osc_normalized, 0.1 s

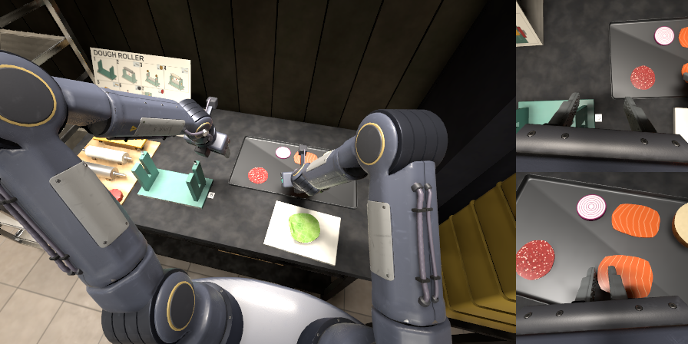R 559 14 31, 55 18 -81, 32 -95 0, 19. L 501 264 179, 40 3 -91, -11 -99 -8, 69. Base. Camera 45 19 748, 57 14 -81, 24 -97 0

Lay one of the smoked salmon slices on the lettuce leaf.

[-0.001, 0.002, -0.024, 0.000, 0.000, 0.000, 0.66, 0.000, 0.000, 0.000, 0.000, 0.000, 0.000, -0.25, 0.000, 0.000, 0.000]
